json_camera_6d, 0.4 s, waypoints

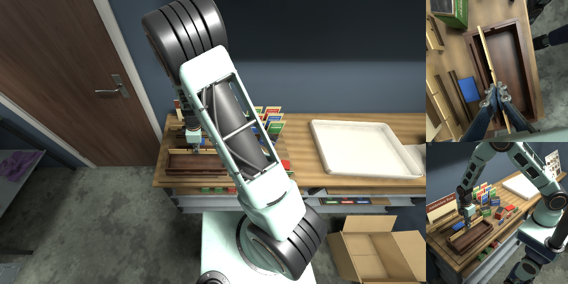R -80 37 807, -1 57 82, 0 82 -57, 3. Base. Head 0 55. Camera 1581, 0 -57 -82
{"arm": {"position": [-0.080, 0.037, 0.807], "rotation": [1.000, 0.003, 0.006, 0.001, 0.820, -0.573], "gripper": 0.003}, "base": [0.000, 0.000, 0.000], "head": [-0.001, 0.960]}

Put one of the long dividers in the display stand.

{"arm": {"position": [-0.081, 0.044, 0.816], "rotation": [1.000, -0.002, -0.002, 0.001, 0.820, -0.573], "gripper": 0.000}, "base": [0.000, 0.000, 0.000], "head": [-0.001, 0.960]}
